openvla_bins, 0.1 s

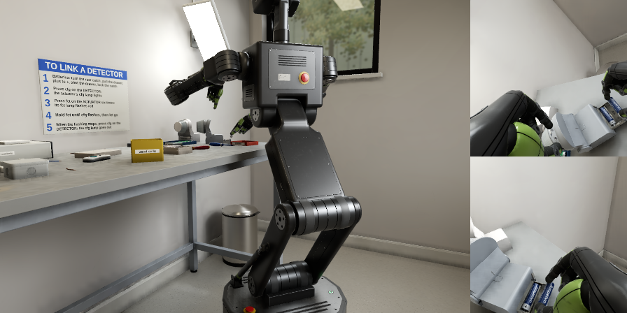R -15 -130 1798, -70 72 2, -10 -12 99, 20, tips 15 23 124, 15 71 125, 7 44 67, -10 42 59, -21 41 53. L -105 -264 1739, -21 97 9, 10 11 -99, 12, tips 15 -28 124, 15 -66 125, 7 -43 74, -10 -40 66, -22 -39 59. Base. Camera 988, -1 -99 -12

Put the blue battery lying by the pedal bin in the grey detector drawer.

126 132 128 128 128 128 14 128 128 128 128 128 128 128 128 128 128 128 128 128 128 128 128 128 128 128 128 128 31 128 128 128 128 128 128 128 128 128 128 128 128 128 128 128 128 128 128
